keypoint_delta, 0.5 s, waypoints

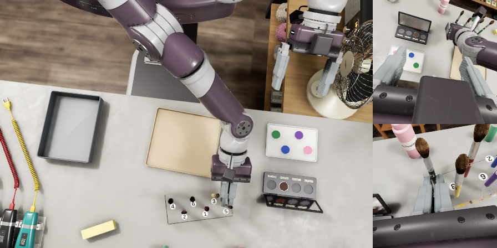R 105 836 -20, -5 59 -81, -100 0 6, 8. L 246 638 225, -14 61 -78, -99 -11 9, 94. Camera 913, 0 98 22, 100 0 0

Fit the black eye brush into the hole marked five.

R500500505516502501486502503 L500500499
